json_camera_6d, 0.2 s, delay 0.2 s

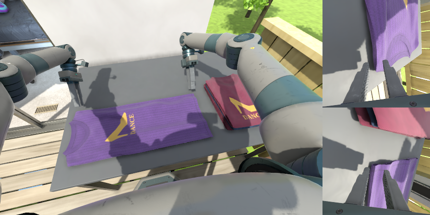R 177 -120 752, 13 97 18, 14 16 -98, 30. L -436 -18 681, 15 97 19, 15 16 -98, 30. Base. Head -12 55. Camera 1395, 0 -57 -82
{"right": {"position": [0.177, -0.120, 0.752], "rotation": [0.981, -0.154, 0.115, 0.140, 0.165, -0.976], "gripper": 0.030}, "left": {"position": [-0.436, -0.018, 0.681], "rotation": [0.979, -0.169, 0.118, 0.146, 0.164, -0.976], "gripper": 0.030}, "base": [0.000, 0.000, 0.000], "head": [-0.211, 0.962]}

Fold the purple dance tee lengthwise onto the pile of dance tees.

{"right": {"position": [0.177, -0.144, 0.733], "rotation": [0.980, -0.161, 0.119, 0.146, 0.163, -0.976], "gripper": 0.036}, "left": {"position": [-0.438, -0.042, 0.662], "rotation": [0.979, -0.168, 0.117, 0.145, 0.164, -0.976], "gripper": 0.036}, "base": [0.000, 0.000, 0.000], "head": [-0.213, 0.960]}
